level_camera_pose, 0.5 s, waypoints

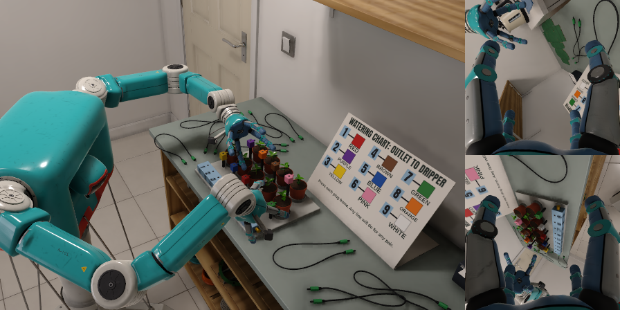R 60 755 797, 29 76 58, -94 12 31, 126, tips 0 -73 123, 72 0 123, 0 72 123, -72 0 123. L 56 722 1016, 44 27 -85, -34 93 12, 126, tips 0 73 123, 73 0 123, 0 -73 123, -73 0 123. Base. Camera 1003, 0 59 81, 100 0 0
R515689449529576558406512531126t500500500i500500500m500500500r500500500 L514681504544527415466593512126t500500500i500500500m500500500r500500500 B500500500

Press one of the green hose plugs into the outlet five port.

R515689449529576558406512532126 L502711542516561422405530503126
